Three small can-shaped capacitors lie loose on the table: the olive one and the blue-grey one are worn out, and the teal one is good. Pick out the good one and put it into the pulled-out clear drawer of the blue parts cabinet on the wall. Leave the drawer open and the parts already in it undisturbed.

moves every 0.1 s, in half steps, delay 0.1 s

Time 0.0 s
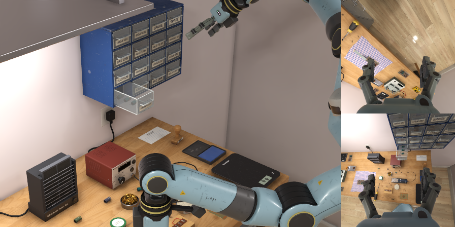C529 R526654661438574527553514583104e621623697 L499716477501600500511500401104e574684485

hold
R502502499e500504500 L500502500
R502512499e500514500 L500512500e500512500
R500524500e498528501 L502524499e500526500
R500536500e496544501 L502536499e500538500
R500546500e490570503 L500546500e500544500
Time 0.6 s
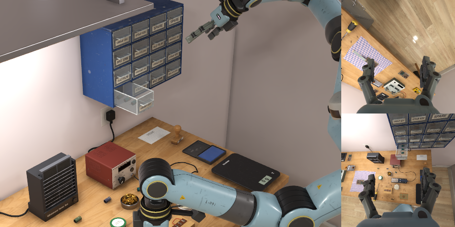C529 R526658661438574527553514583104e621626697 L499720477501600500511500401104e574687485

R500554500e485596504 L500554500e502548501
R501548502e488578503 L501548502e500548500
R502546501e494560500 L501546502e500548500
R504546499e494560500 L502546499e500546500
R502546499e492562500 L501546498e500548500
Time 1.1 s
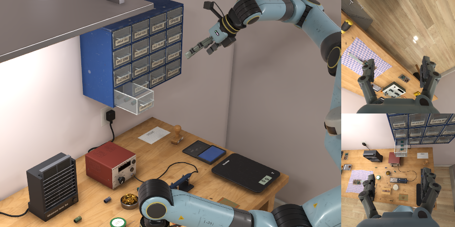C529 R525671661438574528553514583104e618646698 L499734478501600500511500401104e574700485

R501546502e492562500 L500546500e500546500
R501544502e494556500 L500544500e498546501
R502544499e498546499 L500546500e498546501
R501546498500500500500e500538500 L499548498e498546501
R499548498e498538501 L502548499e500546500
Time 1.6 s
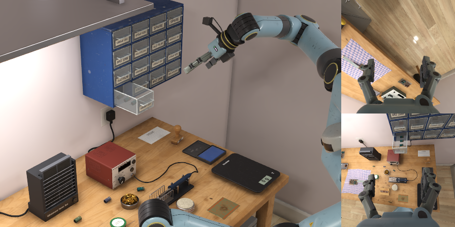C529 R525684661438574528554514583104e617661698 L499746478501600500511500401104e574713485

R500548500499500498500e498542499 L502548499499500498500e500546500
R500546500e498542499 L502550501e498546501
R498544501e498538501 L501548502501500498500e498546499
R498536501e502526499 L502538499e496544499
R500522500e502516499 L501522498e498530499
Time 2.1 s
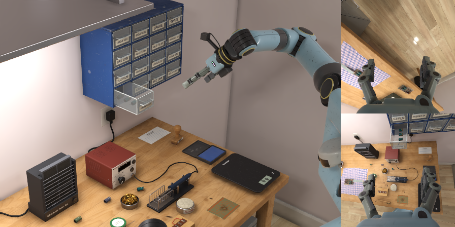C529 R525696661439574528554513583104e616672697 L499760478502600501511500401104e573725485

Re500504500 L500508500
R502500499
R502502499499498498500
hold
R500500500500500500500
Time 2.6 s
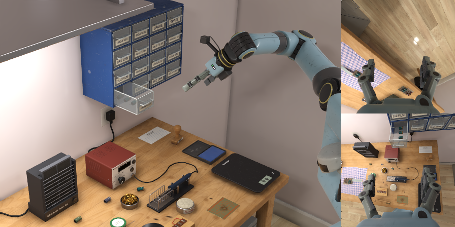C529 R525698661440575527553513584104e616675697 L499761478502600501511500401104e573729485

R498502499499502502460
R486510494489502505460e480546497
R469520488479502506460e479556498
R453532482469504509460e489540499 L500500500
R446538480462506511460e491532496
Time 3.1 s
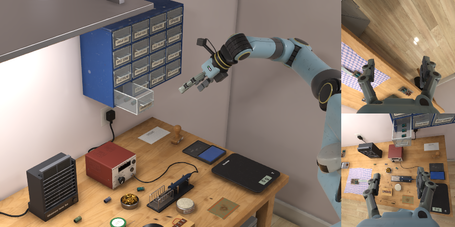C529 R520701659437575520554524581080e614682697 L499761478502600501511500401104e573729485

R443548475453508511465e488548495
R438554474447512511500
R439558476445514510500
R446562478444516508500
R453564482445516503500
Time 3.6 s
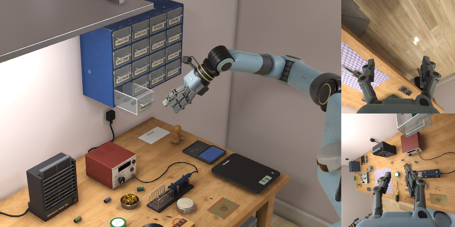C529 R504715654431572493558560555038e610697695 L499762478502600501511500401104e573729485

R458566485444518502500
R461568488445520497500
R467568493446522495500
R472568496448524492500
R477570498449524490500
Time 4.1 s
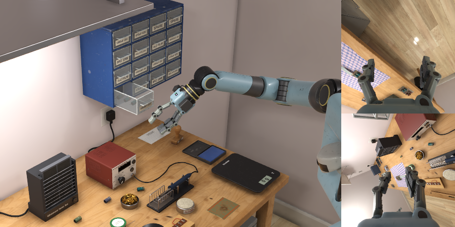C529 R494733650429564471565576508038e609715689 L499762478502600501511500401104e573729485

R480572502448524486500
R480572504449526483500
R481570506453526480500
R483570507454526478500
R486570508455526475500
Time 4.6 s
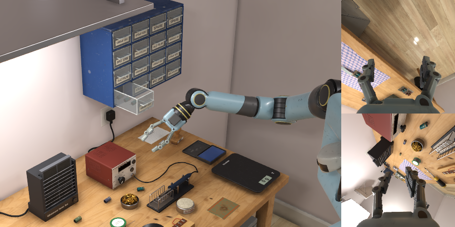C529 R488753651430558459571557460038e607729680 L499762478502600501511500401104e573729485

R486570508457526473500
R486568510458526470500
R488566510460526468500
R488564510461524467500
R490562509463522465500
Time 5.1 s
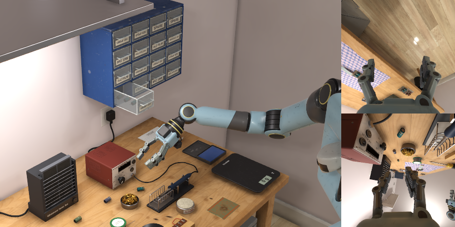C529 R484772654435559451567514428038e601738670 L499762478502600501511500401104e573729485

R491558511464522462500
R491552511469520463500
R494546508477514469500
R495540504485510475500
R496534499491506484500
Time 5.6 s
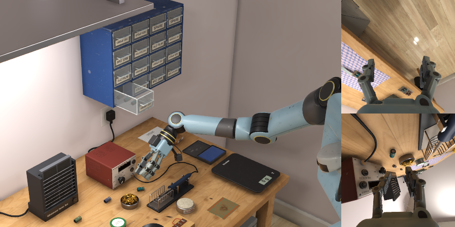C529 R482786656446562443553473419038e588737662 L499762478502600501511500401104e573729485

R497526497495504491500
R499516498
R500504500
hold
hold
